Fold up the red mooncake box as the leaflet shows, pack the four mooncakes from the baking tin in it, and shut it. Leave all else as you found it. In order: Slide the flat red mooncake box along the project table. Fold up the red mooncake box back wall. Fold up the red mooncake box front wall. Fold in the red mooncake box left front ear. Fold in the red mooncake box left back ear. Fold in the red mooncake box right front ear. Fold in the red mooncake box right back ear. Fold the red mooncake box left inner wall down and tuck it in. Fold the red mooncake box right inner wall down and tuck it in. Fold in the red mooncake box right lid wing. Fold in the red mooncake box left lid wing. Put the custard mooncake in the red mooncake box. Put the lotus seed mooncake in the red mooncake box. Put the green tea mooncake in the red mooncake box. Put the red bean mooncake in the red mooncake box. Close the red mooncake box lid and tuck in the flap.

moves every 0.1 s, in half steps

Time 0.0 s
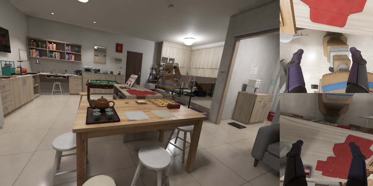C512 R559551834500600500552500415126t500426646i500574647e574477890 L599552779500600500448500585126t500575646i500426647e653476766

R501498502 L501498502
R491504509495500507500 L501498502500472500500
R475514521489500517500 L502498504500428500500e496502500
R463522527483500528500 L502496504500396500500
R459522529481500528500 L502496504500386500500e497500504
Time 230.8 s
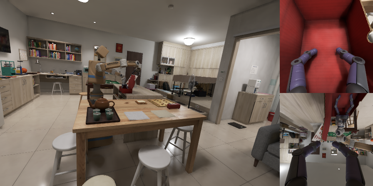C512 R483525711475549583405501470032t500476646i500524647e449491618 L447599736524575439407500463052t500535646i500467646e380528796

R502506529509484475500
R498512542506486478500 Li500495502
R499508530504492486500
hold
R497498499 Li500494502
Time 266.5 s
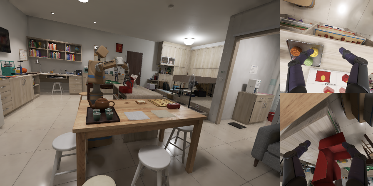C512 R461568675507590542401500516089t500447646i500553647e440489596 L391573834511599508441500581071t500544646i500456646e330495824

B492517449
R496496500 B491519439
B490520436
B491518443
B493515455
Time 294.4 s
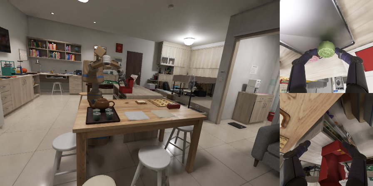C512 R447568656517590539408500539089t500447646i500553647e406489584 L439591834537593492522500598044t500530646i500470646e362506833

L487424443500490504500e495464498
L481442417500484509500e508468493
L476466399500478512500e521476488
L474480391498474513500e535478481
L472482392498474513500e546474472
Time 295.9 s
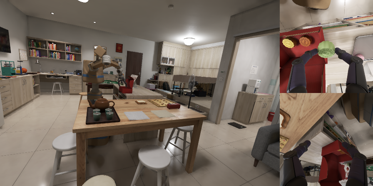C512 R447568656517590539408500539089t500447646i500553647e406489584 L428573760516598506472499596044t500530646i500470646e393482796

L543498401501506490500
L544498402501506490500
L544498402501506490500
L545500404500504488500
L549510416500506488500
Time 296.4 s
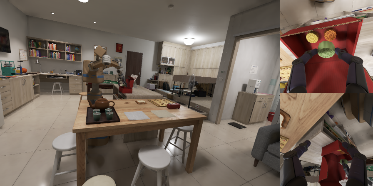C512 R447568656517590539408500539089t500447646i500553647e406489584 L441574731525597507476499597044t500530646i500470646e401485770

L555520433502506487500
L557538471501506486500
L555552509501506486500
L548558526502504487500
L538552523501504490500
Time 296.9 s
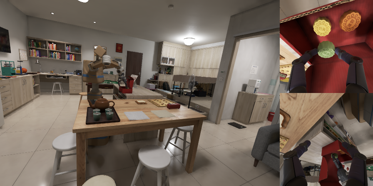C512 R447568656517590539408500539089t500447646i500553647e406489584 L456585724534594507481500598044t500530646i500470646e404495759

L519542514
L505534509
L498528505
L497526504i500506499
L497516504t500499500i500502500
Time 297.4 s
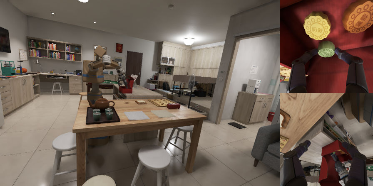C512 R447568656517590539408500539089t500447646i500553647e406489584 L459594725536593507482500598044t500530646i500470646e405502759

Lt500501500i500499500
Lt500503500i500497500
Lt500505500i500495500
Lt500508500i500492500
Li500494500
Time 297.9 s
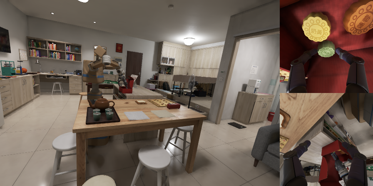C512 R447568656517590539408500539089t500447646i500553647e406489584 L459596726537593507482500598054t500536646i500465646e405503759

hold
hold
hold
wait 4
L496498505
hold
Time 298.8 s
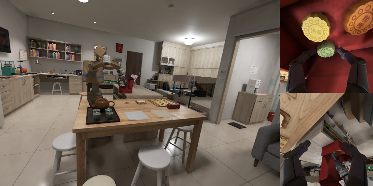C512 R447568656517590539408500539089t500447646i500553647e406489584 L459596726537593507482500598062t500539646i500462646e405503759

hold
hold
L496468502
L490440499
L466420489498496505500e489440497
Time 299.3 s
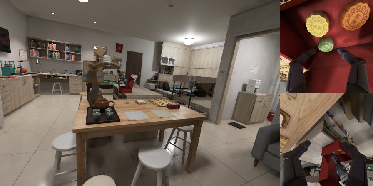C512 R447568656517590539408500539089t500447646i500553647e406489584 L457588725536593507482500598062t500539646i500462646e405499760

L442418482497494511500i500499500e486436499
L428426501497494515500e487446521
L426440532497494515500t500502500i500498500
L435466568498494513500
L445486594498494513500t500502500i500498500
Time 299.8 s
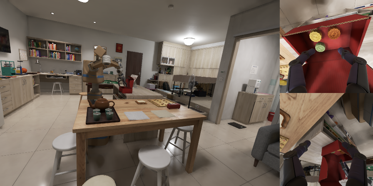C512 R447568656517590540408500539089t500447646i500553647e406489584 L440574733526596506477500597065t500541646i500460646e401485771

L449496606498494513500
L448496609497494511500t500502500i500497500
L447496607499494510500e463494598
L447498607499494510500t500502500e455496593
L455500609499492510500e453504588
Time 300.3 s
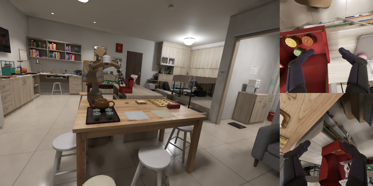C512 R447568656517590540408500539089t500447646i500553647e406489584 L428573760518598504472501596069t500543646i500457646e393484797

L468504611501486506500t500501500e452514583
L497512611504478500500e463518561
L524518606507472492500e475520541
L542522600509468488500e487522526
L546522600511466487500e494524517
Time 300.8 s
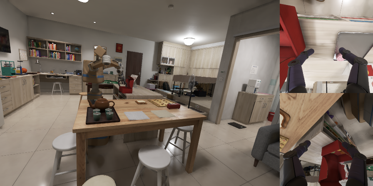C512 R447568656517590539408500539089t500447646i500553647e406489584 L432578788520597513451499587070t500544646i500457646e384488813

L547522597510466485500e498524513
L547522597510466485500
L549524601510464485500
L545520594510468485500
L528512560508478489500
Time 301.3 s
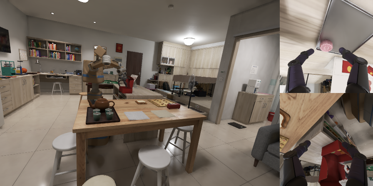C512 R447568656517590539408500539089t500447646i500553647e406489584 L443584812524594525429499570070t500544646i500457646e383495816

L512502521
L502496499
hold
hold
hold
L499498498
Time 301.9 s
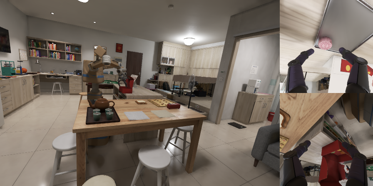C512 R447568656517590539408500539089t500447646i500553647e406489584 L445585815525593528426500568070t500544646i500457646e384496816

L500498496
hold
hold
hold
L505516504
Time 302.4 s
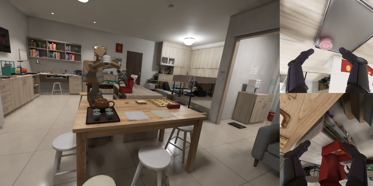C512 R447568656517590539408500539089t500447646i500553647e406489584 L445585814525593528426500568070t500544646i500457646e384496816

L511536508e513536495
L512540509
L509532509
L507524508
L503520505
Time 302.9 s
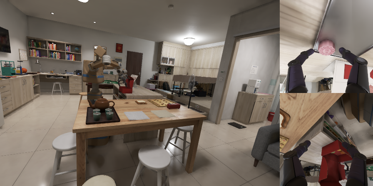C512 R447568656517590539408500539089t500447646i500553647e406489584 L448594817525593528426499568070t500544646i500457646e387503815

L500512504
hold
hold
Lt500495500i500505500
hold
Lt500495500i500505500
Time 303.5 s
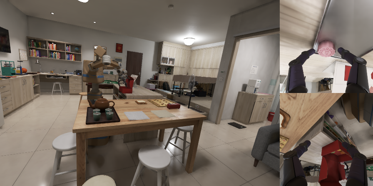C512 R447568656517590539408500539089t500447646i500553647e406489584 L448596817525593528426500568063t500540646i500461646e387504815

Lt500495500i500505500
Lt500495500i500505500
Lt500495500i500505500
Lt500495500i500505500
Lt500495500i500505500
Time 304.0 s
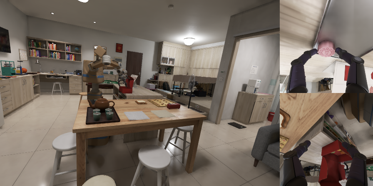C512 R447568656517590539408500539089t500447646i500553647e406489584 L448596817525593528426500568049t500533646i500467646e387504815

Lt500495500i500505500
Lt500499500i500501500
Lt500497499i500505499
Lt500495498i500509498
hold
Lt500494499
hold
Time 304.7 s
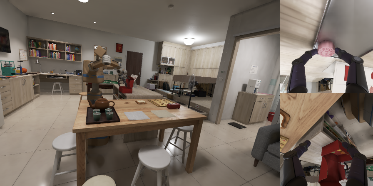C512 R447568656517590539408500539089t500447646i500553647e406489584 L449596817525593528426500568045t500530646i500469646e387504815

hold
hold
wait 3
L496472497
L495448491
L488430470498506501500
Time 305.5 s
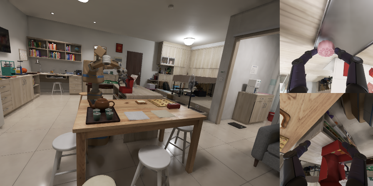C512 R447568656517590539408500539089t500447646i500553647e406489584 L448589816525593528427500568044t500530646i500469646e386501815

L478426448496512505500
L462440427495520507500
L449462412493528513500e498468492
L445476405492532514500e501474490
L446480406492532514500e506472483
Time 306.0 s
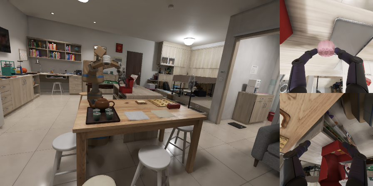C512 R447568656517590539408500539089t500447646i500553647e406489584 L437578795523596517443499582044t500530646i500469646e384492815

L445480405492532514500e508466477
L444482403490532515500e512470473
L448482401492532514500
L457482398492530511500
L487488398496524505500
